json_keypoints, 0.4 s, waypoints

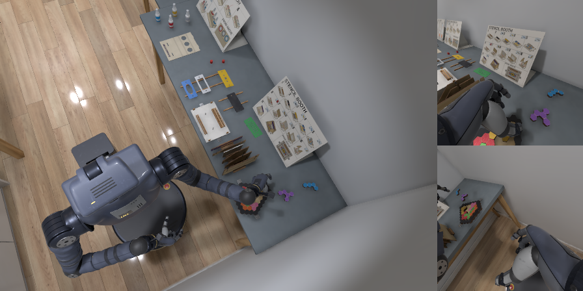R 245 105 920, -50 65 -57, 85 26 -46, 58, tips 15 -4 124, 15 96 126, 6 43 74, -10 40 66, -21 39 60. L 345 604 952, 40 44 -80, 74 -68 0, 41, tips 15 -8 125, 15 -85 125, 7 -43 74, -10 -40 66, -21 -40 59. Base. Camera 377 119 2351, -23 26 -94, 56 83 9
{"right": {"points": [305.7, 27.2, 989.1, 212.0, 94.9, 938.3, 278.9, 115.1, 902.5], "thumb": [14.8, -3.6, 124.5], "index": [15.2, 96.5, 125.6], "middle": [5.8, 43.3, 74.1], "ring": [-9.9, 40.4, 66.1], "little": [-21.5, 39.2, 59.5]}, "left": {"points": [297.0, 551.2, 1047.8, 367.7, 583.6, 951.4, 322.8, 624.9, 951.7], "thumb": [14.7, -8.2, 124.8], "index": [14.8, -85.0, 125.4], "middle": [6.7, -43.2, 73.8], "ring": [-9.9, -40.1, 65.9], "little": [-21.1, -39.6, 59.4]}, "base": [0.0, 0.0, 0.000]}

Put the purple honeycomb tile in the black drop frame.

{"right": {"points": [303.5, 26.0, 989.3, 210.7, 94.7, 938.0, 278.1, 114.4, 902.7], "index": [15.2, 97.0, 124.8], "middle": [5.8, 43.5, 73.7], "little": [-21.3, 39.3, 58.9]}, "left": {"points": [296.2, 551.0, 1048.1, 367.1, 583.3, 951.9, 322.1, 624.7, 952.0], "thumb": [14.6, -8.3, 124.8], "index": [14.8, -84.8, 125.4], "middle": [6.6, -43.1, 73.8], "ring": [-10.0, -40.1, 65.5], "little": [-21.5, -39.7, 58.8]}, "base": [69.0, 2.8, 0.084]}
